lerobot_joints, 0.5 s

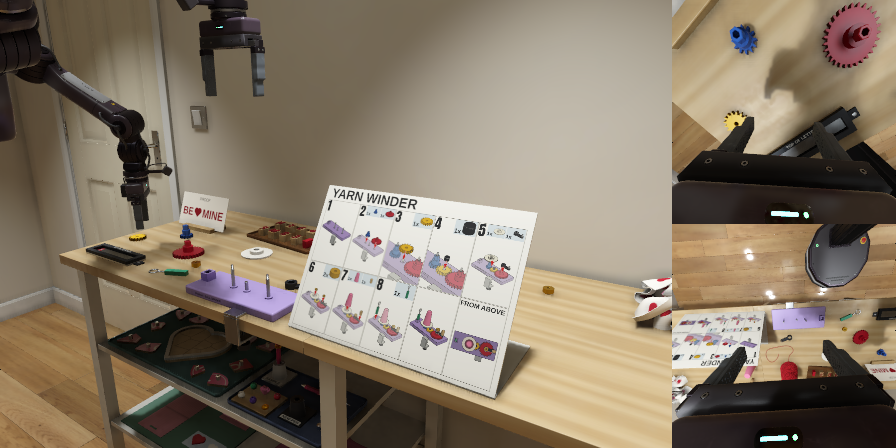R joints 13 138 -18 107 -73 44 101, 338 -501 463, 0 0 -100, 0 100 0, 110. L joints 89 11 -128 76 -52 8 113, 510 79 83, 0 0 -100, -70 -71 0, 84. Torso joints 852. Base. Camera -360 -1186 482, 80 53 -28, 55 -84 -2
{"right_j1.pos": 12.5, "right_j2.pos": 138.3, "right_j3.pos": -17.7, "right_j4.pos": 107.2, "right_j5.pos": -73.0, "right_j6.pos": 44.4, "right_j7.pos": 100.8, "right_grip.pos": 100, "left_j1.pos": 89.4, "left_j2.pos": 11.3, "left_j3.pos": -128.1, "left_j4.pos": 75.6, "left_j5.pos": -52.2, "left_j6.pos": 8.0, "left_j7.pos": 112.6, "left_grip.pos": 76, "t1.pos": 852.1, "forward.pos": 0.0, "left.pos": 0.0, "turn_left.pos": 0.0}

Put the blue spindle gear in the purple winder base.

{"right_j1.pos": 12.7, "right_j2.pos": 138.2, "right_j3.pos": -18.1, "right_j4.pos": 107.1, "right_j5.pos": -73.0, "right_j6.pos": 44.3, "right_j7.pos": 100.5, "right_grip.pos": 100, "left_j1.pos": 89.4, "left_j2.pos": 11.2, "left_j3.pos": -128.0, "left_j4.pos": 75.8, "left_j5.pos": -52.3, "left_j6.pos": 7.9, "left_j7.pos": 112.8, "left_grip.pos": 76, "t1.pos": 852.1, "forward.pos": 37.5, "left.pos": 98.0, "turn_left.pos": -1.5}
